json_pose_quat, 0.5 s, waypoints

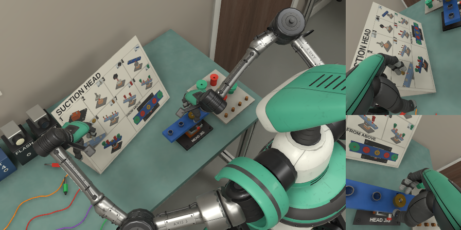R 418 48 976, 0 0 -100, 94 -33 0, 42, tips 15 18 124, 24 75 125, 6 75 125, -10 40 62, -21 40 56. L 521 419 1051, 1 0 -100, -51 86 0, 65, tips 15 -7 125, 24 -87 126, 7 -87 125, -10 -41 66, -21 -39 59. Base. Camera -102 610 2099, 41 -37 -83, -68 -74 -1
{"right": {"position": [0.418, 0.048, 0.976], "rotation": [0.001, -0.816, -0.579, -0.001], "gripper": 0.042, "thumb": [0.015, 0.018, 0.124], "index": [0.024, 0.075, 0.125], "middle": [0.006, 0.075, 0.125], "ring": [-0.010, 0.040, 0.062], "little": [-0.021, 0.040, 0.056]}, "left": {"position": [0.521, 0.419, 1.051], "rotation": [0.003, -0.265, 0.964, -0.001], "gripper": 0.065, "thumb": [0.015, -0.007, 0.125], "index": [0.024, -0.087, 0.126], "middle": [0.007, -0.087, 0.125], "ring": [-0.010, -0.041, 0.066], "little": [-0.021, -0.039, 0.059]}, "base": [0.000, 0.000, 0.000]}

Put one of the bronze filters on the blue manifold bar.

{"right": {"position": [0.417, 0.048, 1.032], "rotation": [0.000, -0.814, -0.580, -0.001], "gripper": 0.043, "index": [0.024, 0.076, 0.125], "ring": [-0.010, 0.040, 0.066], "little": [-0.021, 0.040, 0.058]}, "left": {"position": [0.520, 0.419, 1.051], "middle": [0.007, -0.086, 0.125]}}
